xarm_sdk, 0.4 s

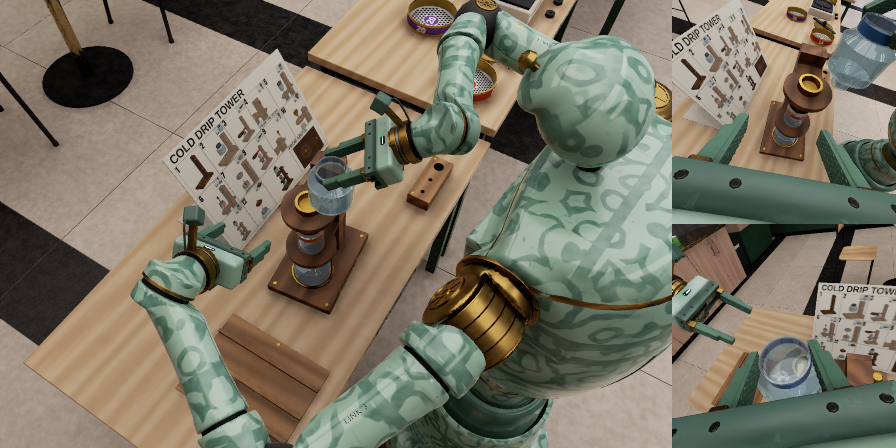R 403 130 427, 67 54 -50, 63 -78 0, 55. L 458 304 355, 23 -79 -57, -96 -29 0, 80. Base. Camera 16 566 1144, 36 -41 -84, -75 -66 0
right.set_servo_cartesian([403.3, 129.8, 426.7, 179.8, -59.8, 38.9])
right.set_gripper_position(424)
left.set_servo_cartesian([458.2, 303.6, 354.6, 179.6, -55.4, -73.0])
left.set_gripper_position(618)
base.move(0.0, 0.0, 0.0)

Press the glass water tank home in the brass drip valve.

right.set_servo_cartesian([418.6, 133.1, 426.6, 179.7, -59.8, 38.9])
right.set_gripper_position(310)
left.set_servo_cartesian([458.1, 303.5, 354.7, 179.6, -55.4, -73.0])
base.move(0.0, -0.1, 0.0)
